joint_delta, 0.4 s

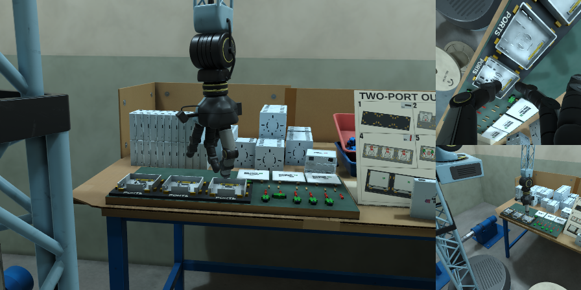R joints -5 70 -2 115 6 -9 -56, 568 14 82, 7 -5 -100, 59 81 1, 26, tips 0 -26 176, 30 123 159, 0 24 178, -30 125 157. Torso joints 798. Base. Camera -257 -421 339, 86 46 -21, 47 -88 1

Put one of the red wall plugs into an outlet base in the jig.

R581501507454538567555501t500500500i500503497m500500500r500499501
